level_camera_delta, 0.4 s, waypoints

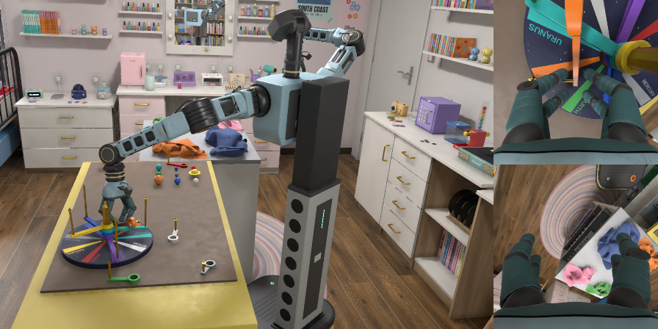R 253 394 2264, 0 100 0, -68 0 -74, 112, tips 19 -66 131, 19 66 131, -19 66 131, -19 -66 131. L -375 713 1304, 7 98 -17, -73 -6 -68, 21, tips 19 19 131, 19 -19 131, -19 -19 131, -19 19 131. Base. Camera 766, 2 36 93, 100 -5 0

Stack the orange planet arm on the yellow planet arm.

R500500500 L501506499500500500498t500498500i500502500m500502500r500498500 B500500500
